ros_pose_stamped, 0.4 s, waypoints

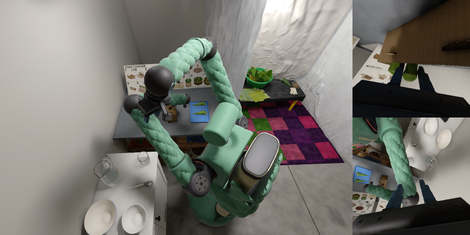R 295 244 1462, 33 8 -94, 14 98 14, 42. L 674 -221 929, 82 7 -56, -8 100 1, 35. Base. Camera -64 474 1952, 44 -45 -78, -78 -62 -8
right_pose: {position: {x: 0.2949, y: 0.2444, z: 1.4621}, orientation: {x: 0.081, y: 0.982, z: 0.056, w: 0.162}}
right_gripper: {position: 0.0420}
left_pose: {position: {x: 0.6743, y: -0.2209, z: 0.9286}, orientation: {x: -0.033, y: 0.884, z: 0.021, w: 0.466}}
left_gripper: {position: 0.0347}
base: {forward: 0.0000, left: 0.0000, turn_left: 0.000}

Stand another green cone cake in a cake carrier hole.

right_pose: {position: {x: 0.2950, y: 0.2436, z: 1.4626}, orientation: {x: 0.081, y: 0.982, z: 0.056, w: 0.162}}
left_pose: {position: {x: 0.6743, y: -0.2209, z: 0.9266}, orientation: {x: -0.032, y: 0.884, z: 0.022, w: 0.465}}
left_gripper: {position: 0.0476}
base: {forward: -0.0001, left: 0.0001, turn_left: 0.000}
